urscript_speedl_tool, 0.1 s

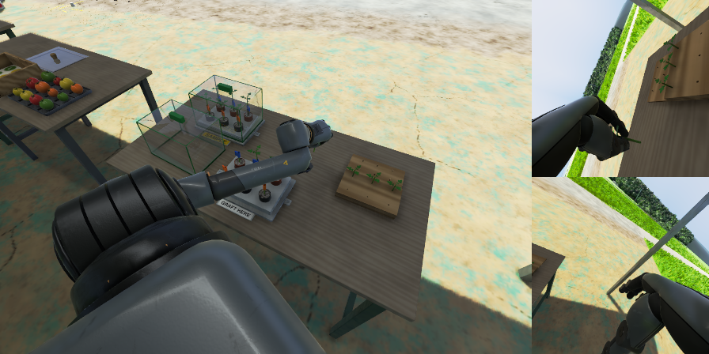R 552 126 -26, 0 100 0, 78 0 62, 96, tips 17 -13 122, 29 106 123, 6 107 125, -18 107 121. L 164 549 609, -1 85 53, -87 26 -42, 0, tips 17 -39 124, 24 -56 125, 6 -44 72, -13 -40 64. Base. Head 52 50. Camera 1516, 0 77 64, 100 0 0

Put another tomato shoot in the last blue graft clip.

speedl(in_tool([0.000, 0.000, 0.000, 0.00, 0.00, 0.00]), a=5) # right
rq_move(0) # right
set_thumb([0.000, 0.000, 0.000]) # right
set_index([0.000, 0.000, 0.000]) # right
set_middle([0.000, 0.000, 0.000]) # right
set_ring([0.000, 0.000, 0.000]) # right
speedl(in_tool([-0.178, 0.122, -0.005, -0.15, -0.07, -0.31]), a=5) # left
rq_move(255) # left
set_thumb([0.000, 0.000, 0.000]) # left
set_index([0.000, 0.000, 0.000]) # left
set_middle([0.000, 0.000, 0.000]) # left
set_ring([0.000, 0.000, 0.000]) # left
set_base([0.000, 0.000, 0.00])
set_head([0.00, 0.00])
